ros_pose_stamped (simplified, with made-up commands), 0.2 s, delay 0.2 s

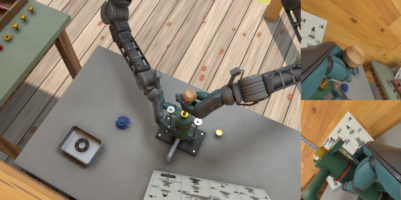R 565 79 132, 13 98 -13, 99 -13 3, 50, tips 15 15 125, 21 81 126, 4 80 125, -13 79 121. L 557 58 317, -19 -92 -34, -98 15 14, 0, tips 16 -56 118, 22 -46 123, 5 -35 117, -11 -44 56. Base. Camera 984 139 1174, -41 -17 -90, -34 94 -3
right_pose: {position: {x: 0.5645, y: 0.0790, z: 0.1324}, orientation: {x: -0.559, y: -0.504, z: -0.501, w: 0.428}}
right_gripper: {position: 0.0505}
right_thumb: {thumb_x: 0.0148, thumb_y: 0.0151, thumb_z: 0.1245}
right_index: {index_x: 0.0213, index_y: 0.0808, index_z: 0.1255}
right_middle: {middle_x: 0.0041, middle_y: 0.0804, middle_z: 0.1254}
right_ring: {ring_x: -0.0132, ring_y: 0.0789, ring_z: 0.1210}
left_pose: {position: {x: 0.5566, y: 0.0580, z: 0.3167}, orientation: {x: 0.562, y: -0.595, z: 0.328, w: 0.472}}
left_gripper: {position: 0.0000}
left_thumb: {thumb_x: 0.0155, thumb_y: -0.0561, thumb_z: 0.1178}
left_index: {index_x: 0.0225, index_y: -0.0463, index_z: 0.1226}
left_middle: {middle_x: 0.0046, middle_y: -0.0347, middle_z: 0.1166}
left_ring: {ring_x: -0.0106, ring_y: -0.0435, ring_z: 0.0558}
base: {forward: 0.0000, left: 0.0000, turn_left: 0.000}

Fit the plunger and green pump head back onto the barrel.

right_pose: {position: {x: 0.5643, y: 0.0779, z: 0.1289}, orientation: {x: -0.560, y: -0.505, z: -0.500, w: 0.425}}
right_gripper: {position: 0.0355}
right_thumb: {thumb_x: 0.0147, thumb_y: 0.0644, thumb_z: 0.1046}
right_index: {index_x: 0.0207, index_y: 0.0511, index_z: 0.1185}
right_middle: {middle_x: 0.0040, middle_y: 0.0639, middle_z: 0.1213}
right_ring: {ring_x: -0.0129, ring_y: 0.0711, ring_z: 0.1196}
left_pose: {position: {x: 0.5552, y: 0.0567, z: 0.2639}, orientation: {x: 0.545, y: -0.608, z: 0.353, w: 0.457}}
left_thumb: {thumb_x: 0.0215, thumb_y: -0.0831, thumb_z: 0.0978}
left_index: {index_x: 0.0175, index_y: -0.0303, index_z: 0.1136}
left_middle: {middle_x: 0.0036, middle_y: -0.0306, middle_z: 0.1126}
left_ring: {ring_x: -0.0098, ring_y: -0.0435, ring_z: 0.0555}
base: {forward: 0.0000, left: 0.0001, turn_left: 0.000}
